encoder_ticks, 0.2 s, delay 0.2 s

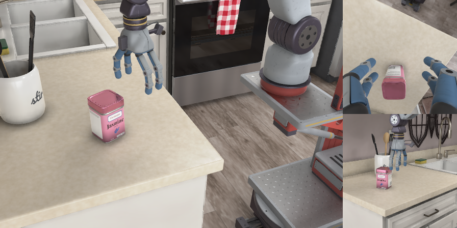R joints -5 25 97 0 59 -108, 824 49 145, -1 0 -100, -39 92 0, 104, tips 18 -60 146, 18 60 147, -18 60 147, -18 -60 147. Torso joints 428. Camera 1098 917 626, -33 -77 -55, -92 39 1
1991,2331,3152,2049,2715,817,104,18,-60,146,18,60,147,-18,60,147,-18,-60,147,428

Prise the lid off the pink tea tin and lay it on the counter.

2005,2366,3105,2046,2723,806,104,18,-60,146,18,61,147,-18,61,147,-18,-61,147,428
